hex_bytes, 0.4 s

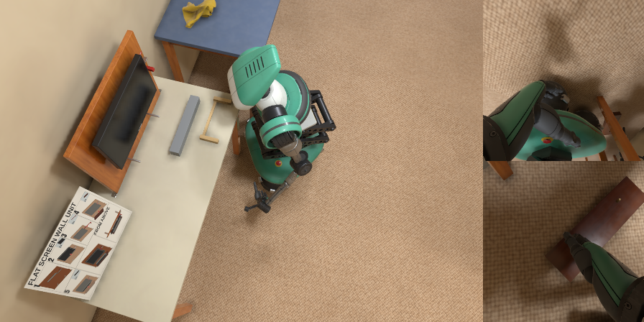R -151 2210 1214, -24 77 -58, -5 59 80, 30, tips 55 104 75, 26 143 97, 4 155 100, -17 145 97, -39 121 88. L 60 2022 593, -21 27 94, -18 -96 23, 96, tips 15 12 123, 21 -106 124, 4 -106 125, -13 -106 122, -28 -104 102. Base. Camera 2302, -2 93 36, 100 2 0

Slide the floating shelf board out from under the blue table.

7F37DE81B8087FE802B307FA7F67FE8008008008057F0815800800800800800800800800800800800800000800800800800800800800800800800800800800800800800800800
